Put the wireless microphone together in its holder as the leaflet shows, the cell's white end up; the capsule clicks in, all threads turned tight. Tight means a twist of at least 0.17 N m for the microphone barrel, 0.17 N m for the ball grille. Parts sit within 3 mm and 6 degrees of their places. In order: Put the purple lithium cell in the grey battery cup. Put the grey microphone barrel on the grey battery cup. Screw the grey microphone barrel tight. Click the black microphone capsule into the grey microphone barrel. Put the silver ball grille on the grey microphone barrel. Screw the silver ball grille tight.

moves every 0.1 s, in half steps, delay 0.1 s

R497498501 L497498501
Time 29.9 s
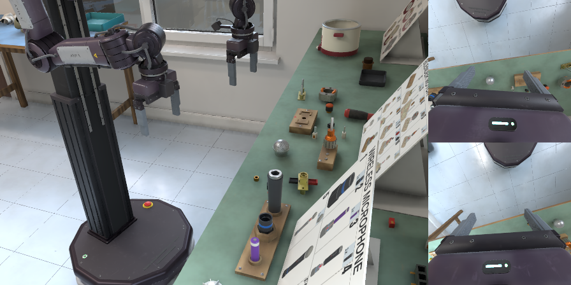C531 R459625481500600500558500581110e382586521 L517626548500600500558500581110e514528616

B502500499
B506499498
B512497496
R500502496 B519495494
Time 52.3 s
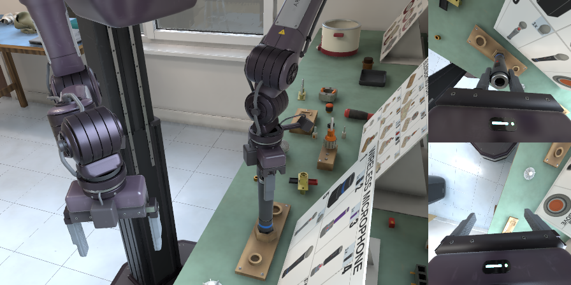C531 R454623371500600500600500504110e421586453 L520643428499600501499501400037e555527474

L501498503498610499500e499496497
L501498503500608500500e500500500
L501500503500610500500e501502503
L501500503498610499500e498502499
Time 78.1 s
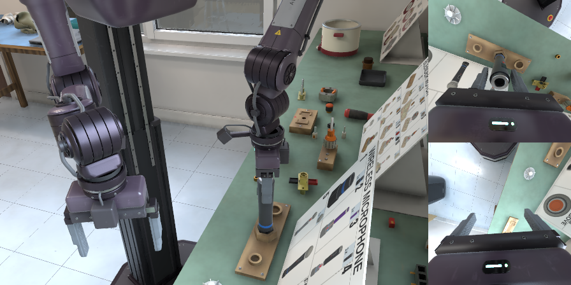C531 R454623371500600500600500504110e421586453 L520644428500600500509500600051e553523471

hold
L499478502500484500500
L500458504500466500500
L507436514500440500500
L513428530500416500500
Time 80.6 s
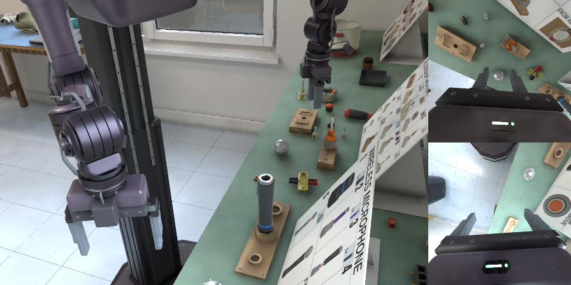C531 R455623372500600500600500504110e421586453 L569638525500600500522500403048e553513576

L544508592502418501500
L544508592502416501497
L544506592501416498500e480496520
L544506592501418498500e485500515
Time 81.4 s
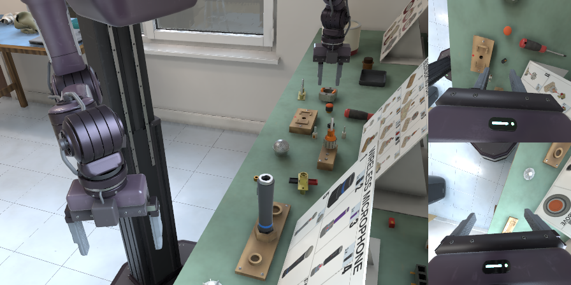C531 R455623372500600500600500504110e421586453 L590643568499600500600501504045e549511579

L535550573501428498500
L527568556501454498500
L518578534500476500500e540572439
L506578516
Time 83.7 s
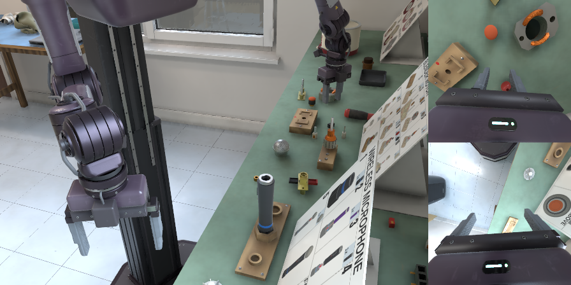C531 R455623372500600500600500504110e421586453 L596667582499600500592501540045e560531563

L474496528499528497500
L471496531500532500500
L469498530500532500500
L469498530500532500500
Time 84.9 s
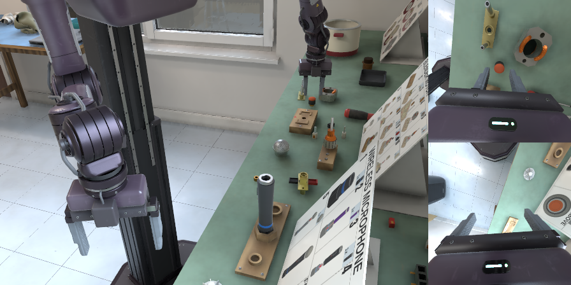C531 R455623372500600500600500504110e421586453 L583667596500600500599500489045e557530568

hold
hold
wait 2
L497508501
L497518501
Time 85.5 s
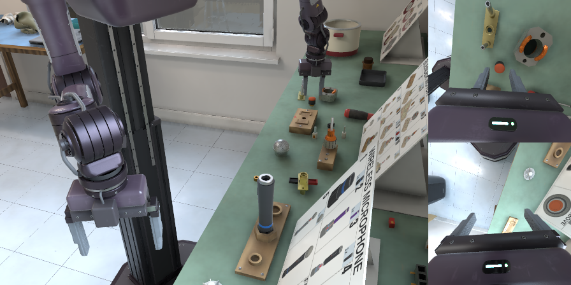C531 R455623372500600500600500504110e421586453 L583667597500600500599501490045e557531568

L498528499501502498500
L497530501
L496526498
L497516501
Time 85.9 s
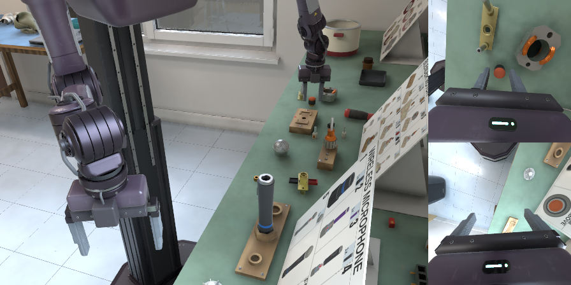C531 R455623372500600500600500504110e421586453 L583674596500600500599500489045e556538565

L498506499
hold
L497498501498500499474
L497498501
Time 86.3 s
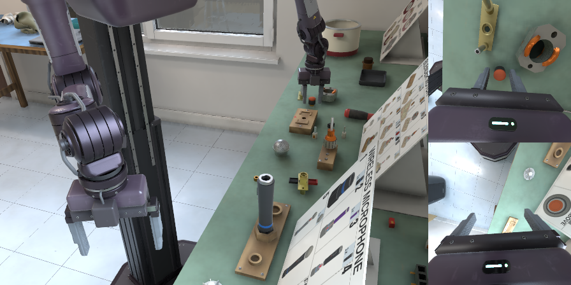C531 R455623372500600500600500504110e421586453 L583675596500600500599500489045e555540565

hold
hold
hold
hold
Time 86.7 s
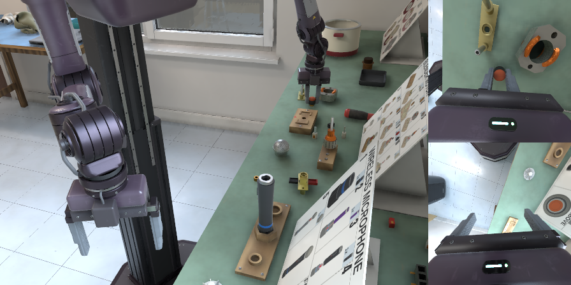C531 R455623372500600500600500504110e421586453 L583675596500600500599500489025e555540565

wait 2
L497478501500500500490
L498456499
L498428495
L491408485
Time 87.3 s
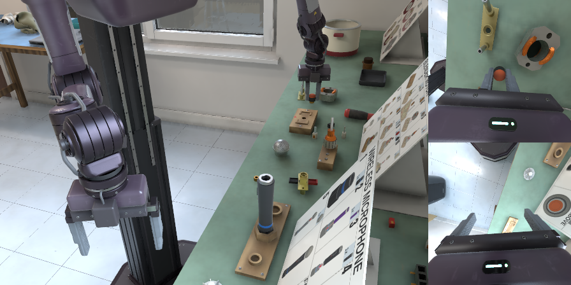C531 R455623372500600500600500504110e421586453 L583669596500600500599500489025e557529568

L483404468
L475414447
L469432427
L466452415
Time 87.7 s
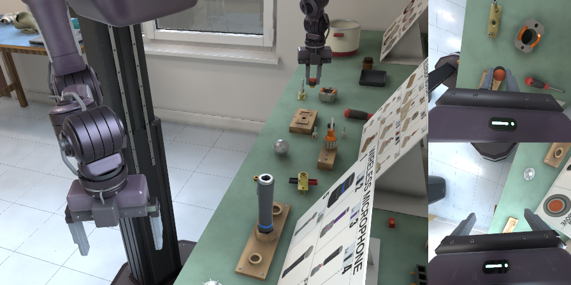C531 R455623372500600500600500504110e421586453 L580649588501600500599499489025e552507577

L463470407
L461480406e487484510
L462484404e490494509
L460484403
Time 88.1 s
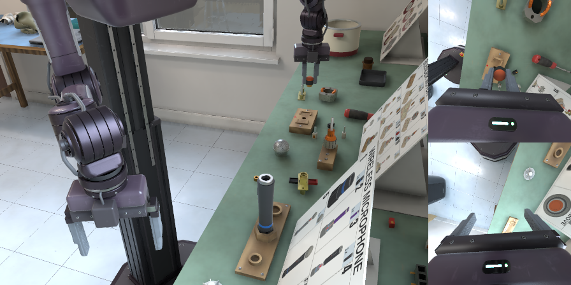C531 R455623371500600500600500504110e421586453 L572643567500600500599500489025e548502580

L459484405
L459486405
L460486403
L460486403
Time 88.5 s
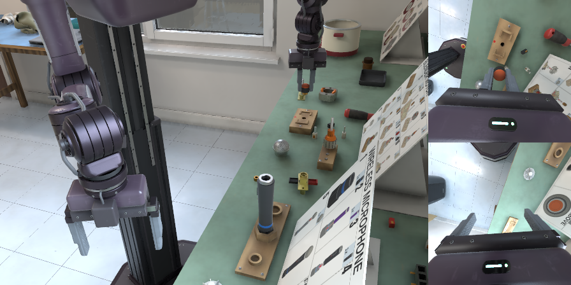C531 R455623372500600500600500504110e421586453 L563640543500600500599500489025e550504579

L462484404
L460484403
L460486403
L460486403
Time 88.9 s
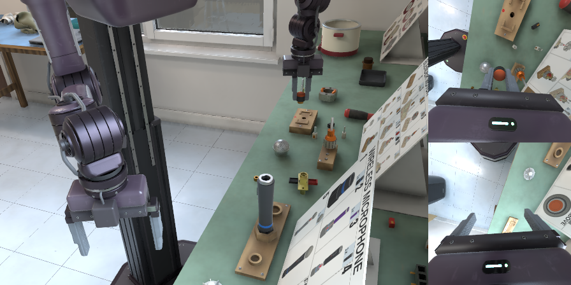C531 R455623372500600500600500504110e421586453 L556637524500600500599500489025e555512574

L459484405
L459484405
L460486403
L460486403e538556416
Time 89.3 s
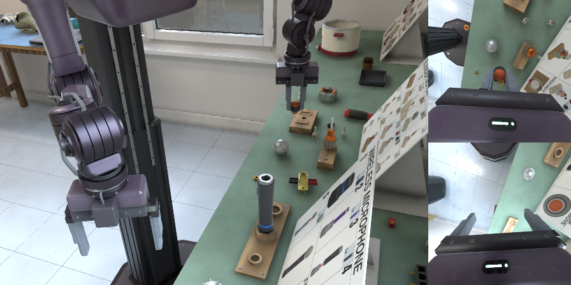C531 R455623372500600500600500504110e421586453 L548634503500600499599500489025e563524562

L460484403
L462484404
L459486405
L459484405
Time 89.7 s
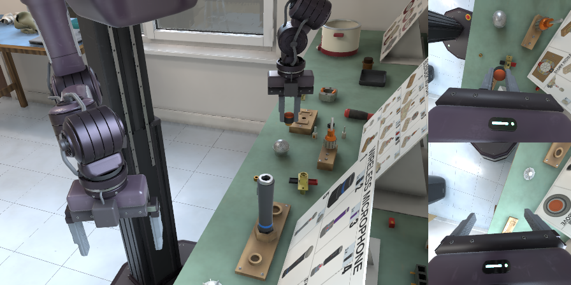C531 R455623371500600500600500504110e421586453 L540631482500600500599500489025e569535542

L457484404e508526383
L458484402e507500372
L460486403e502480367
L461486406e493468370
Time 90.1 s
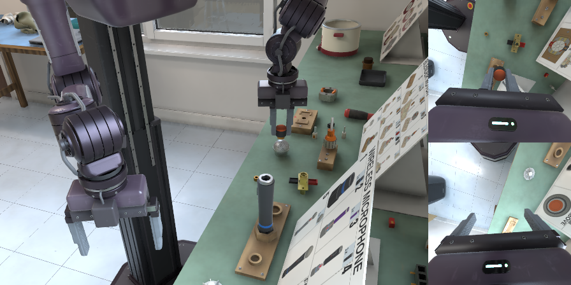C531 R455623371500600500600500504110e421586453 L531627457500600500599500489025e571536515

L461490406e482460374
L461496406500500500500e472470387
L464504414e463492407
L468508424
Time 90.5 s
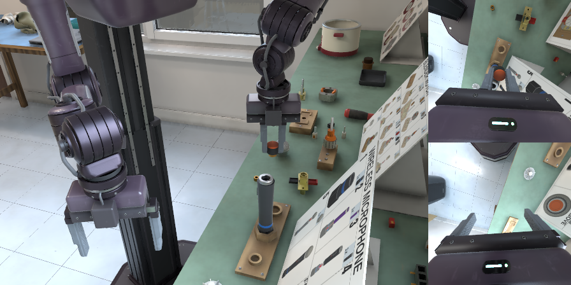C531 R454623371500600500600500504110e421586453 L523627437500600501599500489025e565531490

L476508446
L485506469
L495502487
hold
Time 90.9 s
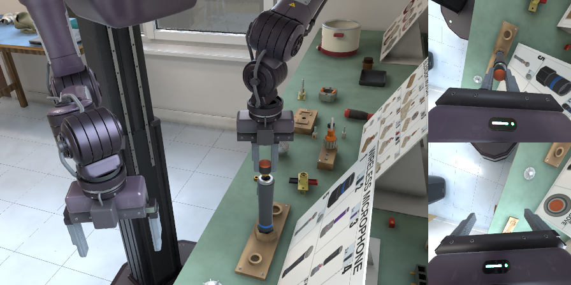C531 R454623371500600500600500504110e421586453 L519629428500600500599500489025e560532482

hold
hold
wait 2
L500500504
hold
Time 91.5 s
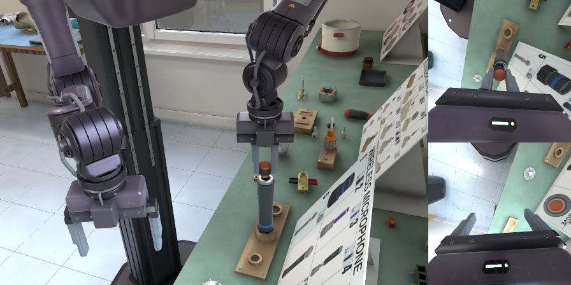C531 R454623371500600500600500504110e421586453 L520629428500600500599500489025e560532483

hold
L500498504
hold
hold
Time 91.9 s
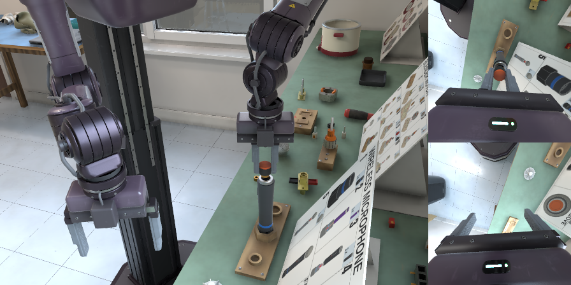C531 R454623371500600500600500504110e421586453 L520629428500600500599500489025e560532483

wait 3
L499502502
L502506501
L502508501
L501510503
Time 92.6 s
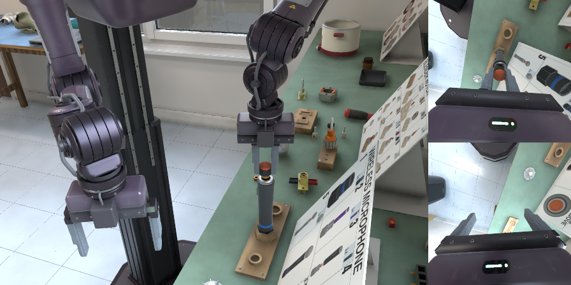C531 R454623371500600500600500504110e421586453 L520630428500600500599500489025e560533483

L499510502
L499510502
L499510502
L499510502
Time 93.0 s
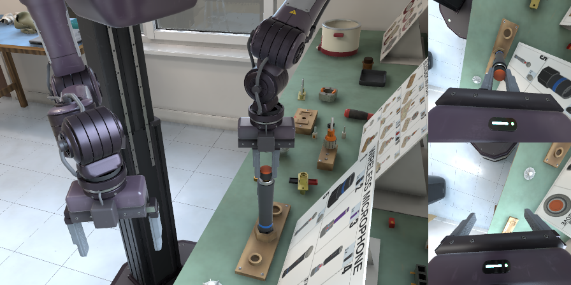C531 R454623371500600500600500504110e421586453 L520632428500600500599500489025e560534483

L499498502
hold
hold
hold
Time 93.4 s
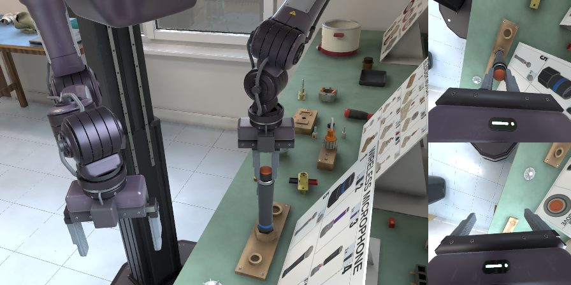C531 R454623371500600500600500504110e421586453 L520632428500600500599500489025e560534483

L498498504
hold
L498500504
L499504502
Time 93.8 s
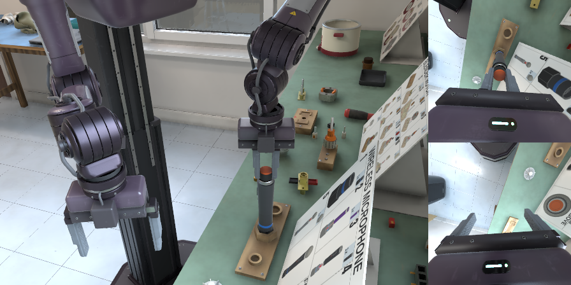C531 R454623371500600500600500504110e421586453 L520632428500600500599500489025e560534483

L499508502
L499514502
L501518503
L500520504
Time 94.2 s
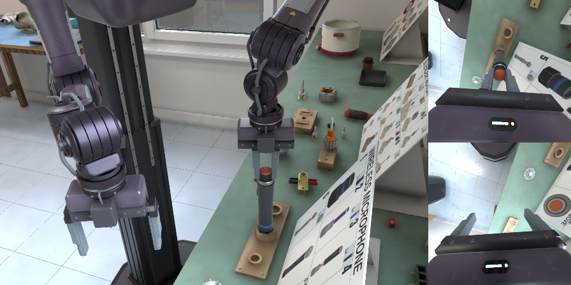C531 R454623372500600500600500504110e421586453 L520632428501600500599499489025e559534482

L500522504
hold
hold
L500514504
L500506504
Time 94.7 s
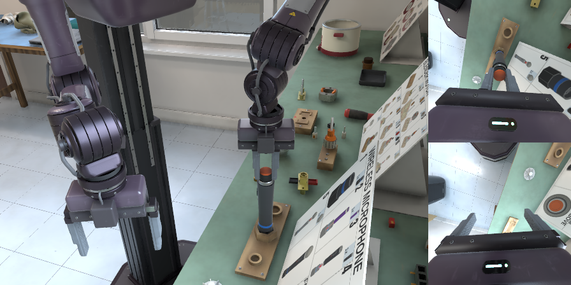C531 R454623371500600500600500504110e421586453 L520633428500600500599500489025e559534483

L500502504
L500500504500500500519
hold
hold
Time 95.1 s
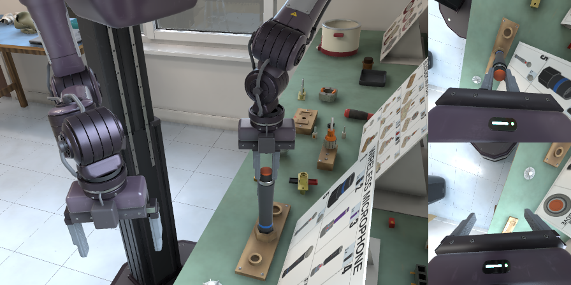C531 R454623371500600500600500504110e421586453 L520632428500600500599500489025e560534483

L498498504
hold
hold
hold
hold
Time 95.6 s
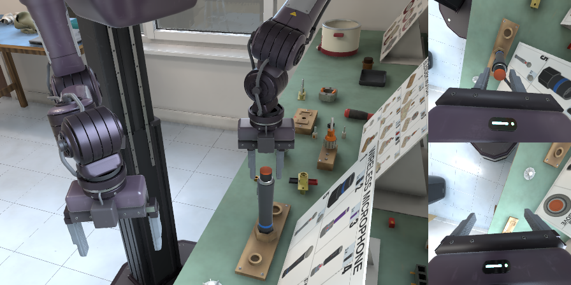C531 R454623371500600500600500504110e421586453 L520632428500600500599500489044e560534483

L500482504500498500508
L500466509500494500517
L509462533500490500500e521474521
L516468562500486500518e535462540
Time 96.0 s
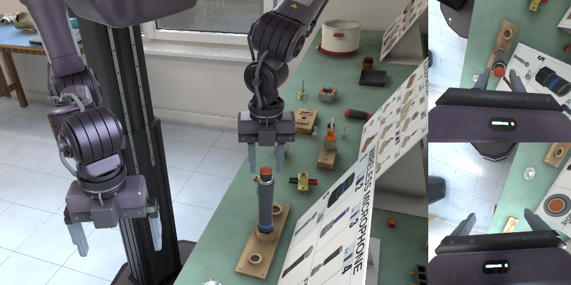C531 R454623371500600500600500504110e421586453 L521627431500600500600500493045e562531485

L521488584500486500500e539474559
L523510596500488500503e535496573
L526520599502488501500e530504579
L525522597502488501500e526504584
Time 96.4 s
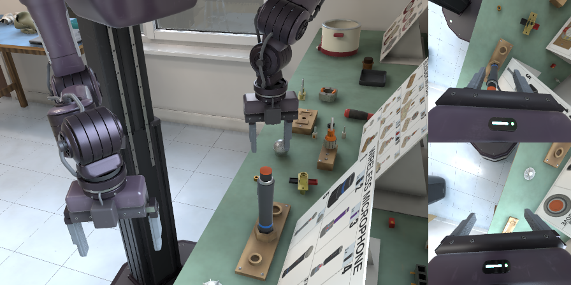C531 R454623371500600500600500504110e421586453 L526627450500600500600500503062e570528501

L526522595500488500500e520502588
L523522596500488500500e516500592
L523520596500486500503e509496596
L524520594500486500500e502494597
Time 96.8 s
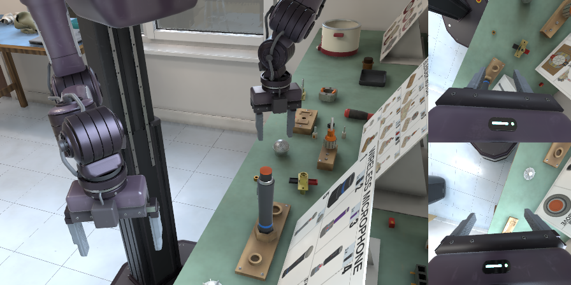C531 R454623371500600500600500504110e421586453 L531632471500600500599500513065e573528522

L526522595500488500500e496490601
L526522595500488500500e488486600
L523520596500488500500
L521522595500488500500
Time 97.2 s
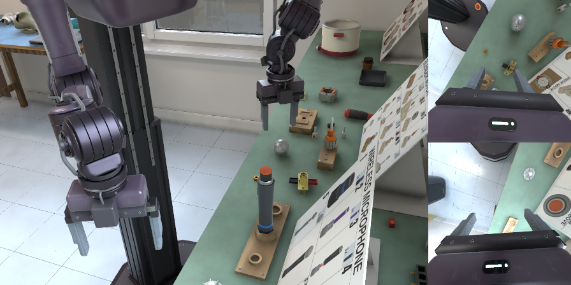C531 R455623372500600500600500504110e421586453 L537637492500600500597500522065e571525545

L523528591500488500503
L522536589500488500500
L520550577500488500500
L516564562500490500500
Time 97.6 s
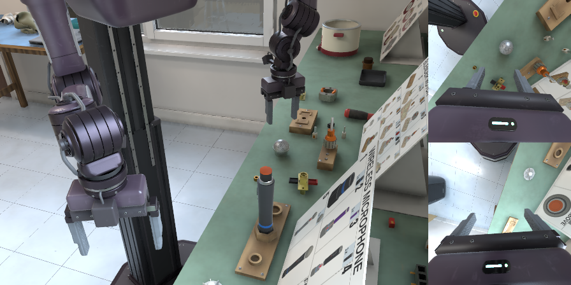C531 R455623372500600500600500504110e421586453 L542646511500600500595500531068e564522560

L509574543e500524496
L505572524
L500552511
L499530502499500497500
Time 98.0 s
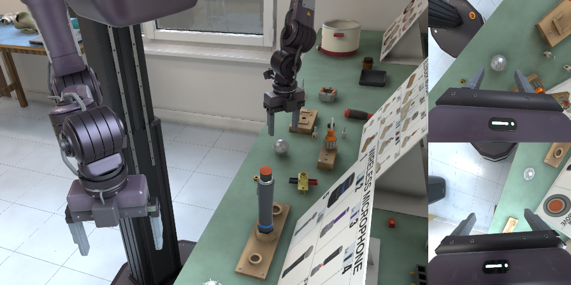C531 R455623371500600500600500504110e421586453 L544660518499600500594500533068e565528557

L496514500
hold
hold
hold
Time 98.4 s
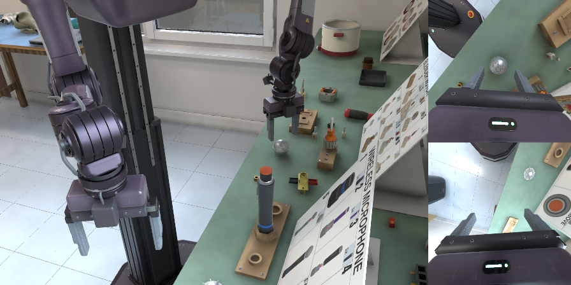C531 R455623372500600500600500504110e421586453 L544662518500600500594500533068e565530556

hold
hold
L498498499
L496498498
L496498498
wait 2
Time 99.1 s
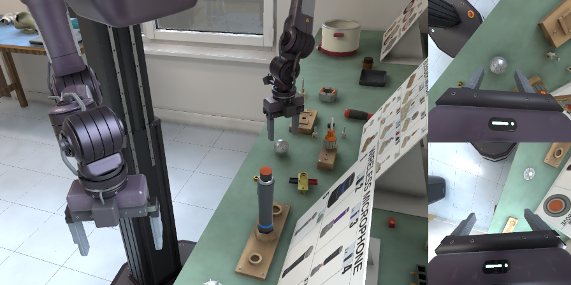C531 R455623372500600500600500504110e421586453 L544662517500600500594500533068e565530556

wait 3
L496516500
L496534500
L496544500
L496548500
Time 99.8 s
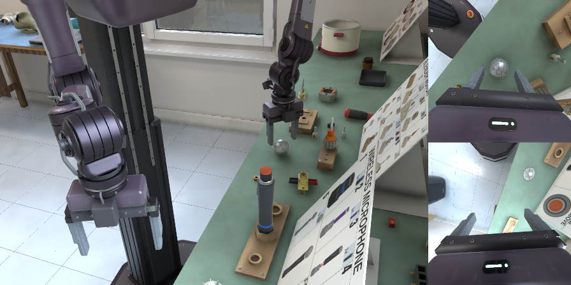C531 R455623372500600500600500504110e421586453 L543669517500600500594500533068e565535552

L496540500
L496528500500500500500
L496514498
hold
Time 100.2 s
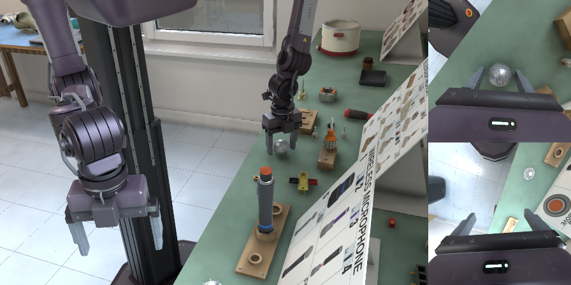C531 R455623372500600500600500504110e421586453 L543676517500600500594500533068e565540548

hold
L499498502500500500473
hold
hold
hold
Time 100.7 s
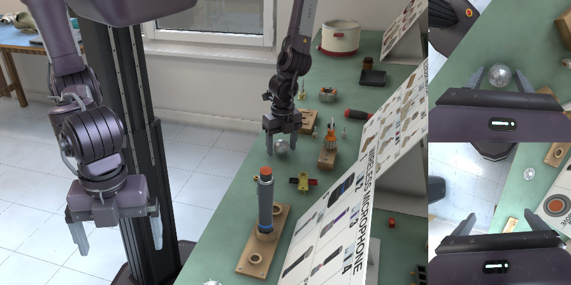C531 R455623372500600500600500504110e421586453 L543676517500600500594500533068e565540548

hold
hold
hold
hold
